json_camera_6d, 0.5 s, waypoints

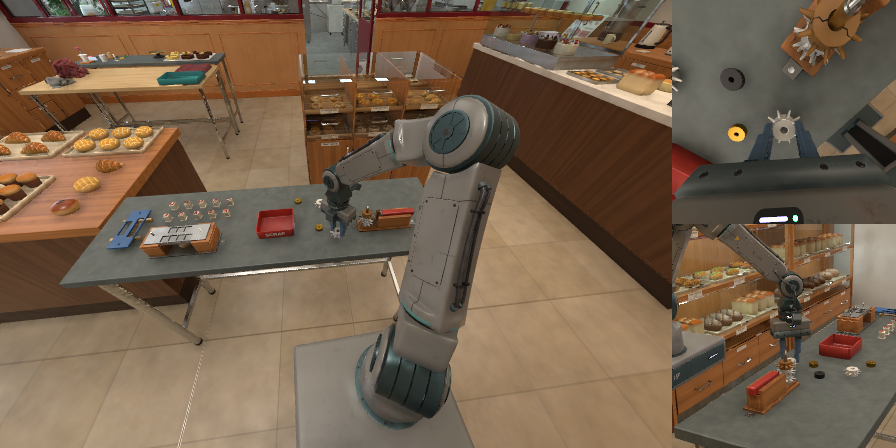R 7 20 786, 0 68 74, 78 46 -43, 30. Base. Camera 636, 0 -67 -74
{"arm": {"position": [0.007, 0.020, 0.786], "rotation": [0.625, -0.575, 0.527, 0.780, 0.459, -0.425], "gripper": 0.030}, "base": [0.000, 0.000, 0.000]}

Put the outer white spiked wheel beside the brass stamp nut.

{"arm": {"position": [0.007, 0.032, 0.799], "rotation": [0.624, -0.577, 0.528, 0.781, 0.459, -0.423], "gripper": 0.001}, "base": [0.000, 0.000, 0.000]}
